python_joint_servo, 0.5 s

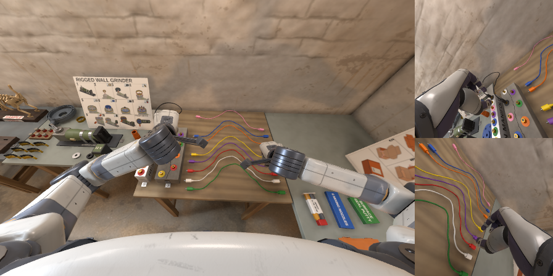R joints 36 58 -61 141 18 -98 64, 409 -242 145, 2 -26 -97, 100 -1 3, 10, tips 15 29 124, 15 64 125, 7 44 74, -10 40 66, -22 39 59. L joints 44 31 -57 138 -3 -112 52, 484 135 260, 39 23 -89, -92 2 -40, 10, tips 15 -29 124, 15 -65 125, 6 -43 75, -10 -41 66, -21 -39 59. Torso joints 810. Base. Head 0 52. Camera 125 0 655, 62 0 -78, 0 -100 0
right.servo_j([0.637, 1.017, -1.059, 2.464, 0.317, -1.704, 1.111])
right.gripper.move(0.010)
right.move_thumb(0.015, 0.029, 0.124)
right.move_index(0.015, 0.064, 0.125)
right.move_middle(0.007, 0.044, 0.074)
right.move_ring(-0.010, 0.040, 0.066)
right.move_little(-0.022, 0.039, 0.059)
left.servo_j([0.770, 0.548, -0.994, 2.411, -0.058, -1.948, 0.916])
left.gripper.move(0.010)
left.move_thumb(0.015, -0.029, 0.124)
left.move_index(0.015, -0.065, 0.125)
left.move_middle(0.006, -0.043, 0.075)
left.move_ring(-0.010, -0.041, 0.066)
left.move_little(-0.021, -0.039, 0.059)
torso.move(0.810)
base.move(0.000, 0.000, 0.000)
head.move(0.000, 0.901)

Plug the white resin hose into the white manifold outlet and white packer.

right.servo_j([0.586, 1.087, -1.119, 2.469, 0.215, -1.696, 1.089])
right.move_thumb(0.015, 0.028, 0.124)
right.move_index(0.015, 0.065, 0.125)
right.move_ring(-0.010, 0.040, 0.065)
left.servo_j([0.443, 0.189, -0.852, 2.377, -0.544, -2.014, 0.434])
left.gripper.move(0.011)
left.move_thumb(0.015, -0.029, 0.125)
left.move_middle(0.006, -0.043, 0.074)
left.move_ring(-0.010, -0.040, 0.066)
left.move_little(-0.021, -0.039, 0.058)
head.move(-0.002, 0.900)
